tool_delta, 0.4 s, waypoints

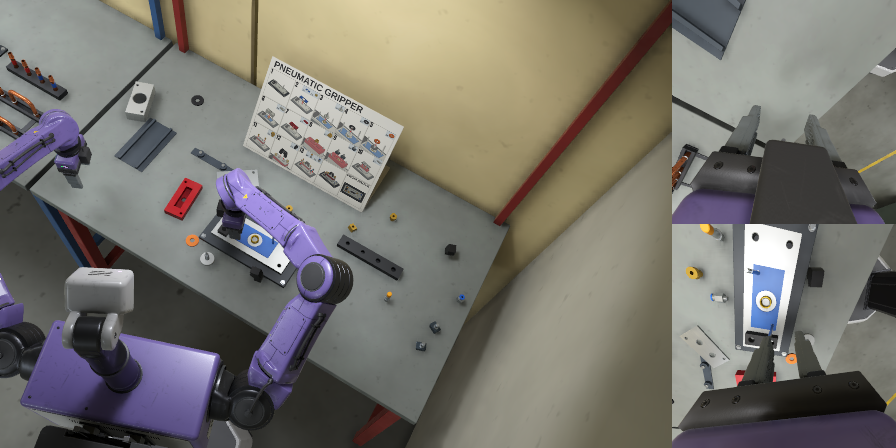R -72 1408 692, 0 100 0, -15 0 -99, 31. L -508 1464 861, 0 100 0, -6 0 -100, 65. Base. Camera 1547, 12 88 45, 99 -13 0

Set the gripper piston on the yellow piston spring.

R424547549500500473500 L500500500 B500500500
